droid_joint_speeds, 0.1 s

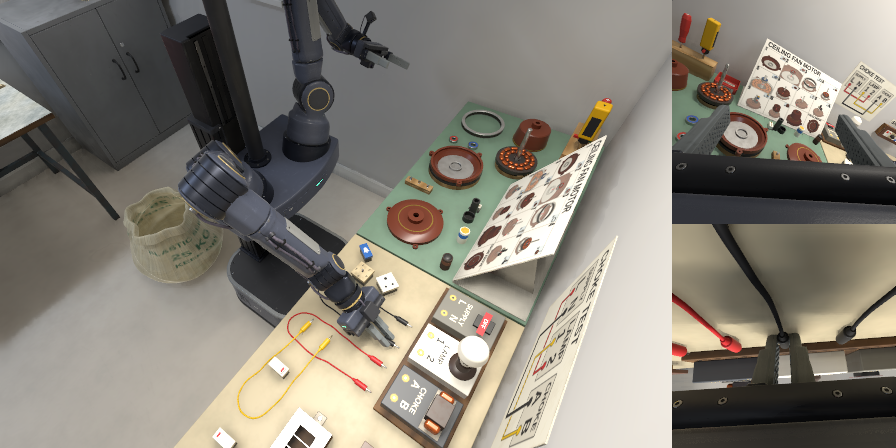R joints 15 47 7 104 19 -24 136, 623 -252 17, 75 1 -66, -1 100 0, 10. L joints 55 -16 -42 139 70 89 60, 237 387 282, 99 -13 -7, -9 -90 43, 110. Torso joints 454. Base. Camera 750 -560 876, -39 47 -79, 80 60 -4

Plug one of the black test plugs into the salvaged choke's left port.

[-0.24, -0.39, -0.11, 0.25, 0.30, 0.11, -0.09, 1.00, 0.00, 0.01, -0.02, -0.01, -0.01, 0.03, -0.01, 0.00, 0.001, 0.000, 0.000, 0.00]
